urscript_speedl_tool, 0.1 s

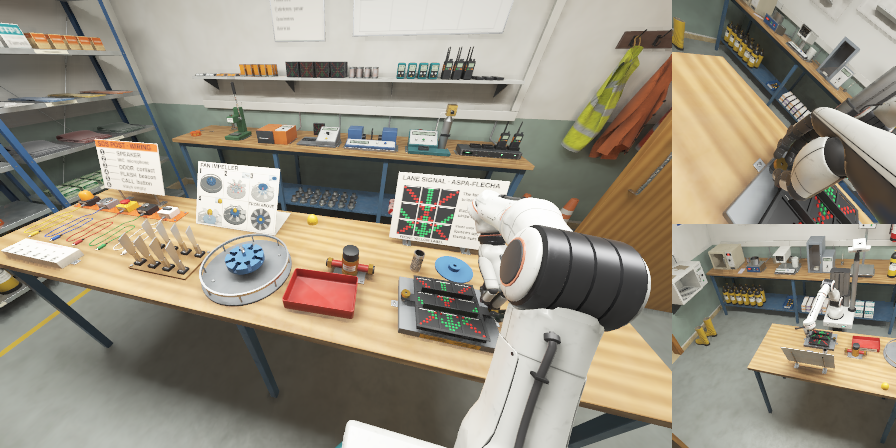R 464 584 386, 1 100 -6, 10 -6 -99, 15, tips 19 49 175, 34 84 177, 8 86 177, -14 59 83, -31 58 76. Base. Camera 656, 0 59 81, 100 0 0

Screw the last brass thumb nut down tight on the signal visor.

speedl(in_tool([0.000, 0.000, 0.000, -0.01, -0.04, 0.12]), a=5)
rq_move(255)
set_thumb([0.002, 0.021, -0.001])
set_index([0.000, 0.000, 0.000])
set_middle([0.000, 0.000, 0.000])
set_ring([0.000, 0.000, 0.000])
set_little([-0.007, 0.000, -0.009])
set_base([0.000, 0.000, 0.00])
